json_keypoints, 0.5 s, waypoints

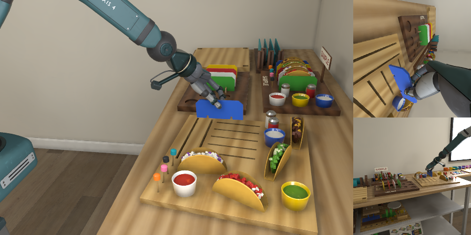R 377 -533 131, -24 -63 -74, 97 -17 -17, 0, tips 15 37 125, 21 53 122, 3 51 119. Base. Camera -396 -578 495, 86 19 -46, 18 -98 -6
{"arm": {"points": [405.6, -457.4, 219.3, 367.2, -531.3, 132.3, 386.6, -534.8, 129.0], "thumb": [15.4, 37.3, 124.9], "index": [21.0, 52.6, 122.0], "middle": [2.9, 50.9, 119.4]}, "base": [0.0, 0.0, 0.000]}

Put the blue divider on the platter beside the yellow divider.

{"arm": {"points": [406.9, -437.3, 241.0, 369.0, -511.5, 154.0, 388.4, -514.3, 150.2], "thumb": [15.9, 52.7, 119.8], "index": [20.9, 45.9, 119.2], "middle": [4.2, 45.1, 115.8]}, "base": [-0.1, 0.0, 0.000]}
